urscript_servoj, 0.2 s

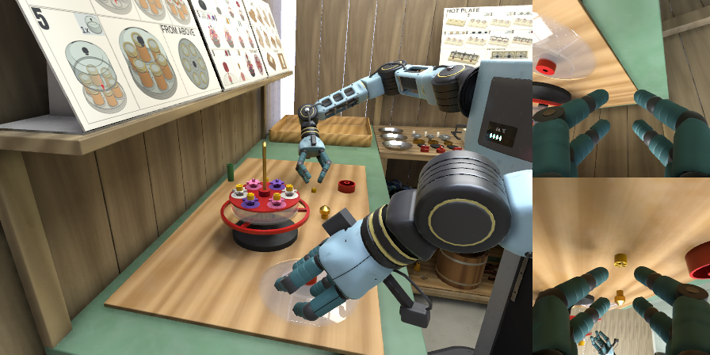R joints 63 99 -87 93 -41 70 -14, 362 -427 57, 13 66 -74, -98 18 0, 25, tips 18 -20 131, 19 21 132, -19 20 131, -19 -21 131. L joints 81 52 -82 92 -86 49 75, 609 150 146, 43 -52 -74, 77 64 0, 24, tips 18 20 131, 19 -20 131, -19 -20 131, -19 21 131. Torso joints 648. Base. Camera 731 470 427, -22 -91 -36, -97 23 -1
servoj([1.0926, 1.7228, -1.5137, 1.6159, -0.7187, 1.2174, -0.2490]) # right
rq_move(198) # right
set_thumb([0.018, -0.020, 0.131]) # right
set_index([0.019, 0.021, 0.132]) # right
set_middle([-0.019, 0.020, 0.131]) # right
set_ring([-0.019, -0.021, 0.131]) # right
servoj([1.4098, 0.9114, -1.4347, 1.6013, -1.4949, 0.8569, 1.3113]) # left
rq_move(199) # left
set_thumb([0.018, 0.020, 0.131]) # left
set_index([0.019, -0.020, 0.131]) # left
set_middle([-0.019, -0.020, 0.131]) # left
set_ring([-0.019, 0.021, 0.131]) # left
set_torso([0.648])
set_base([0.000, 0.000, 0.0000])

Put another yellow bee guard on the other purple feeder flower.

servoj([1.0850, 1.7116, -1.5233, 1.6239, -0.7186, 1.1919, -0.2493]) # right
set_ring([-0.019, -0.020, 0.131]) # right
set_base([0.000, 0.000, 0.0001])
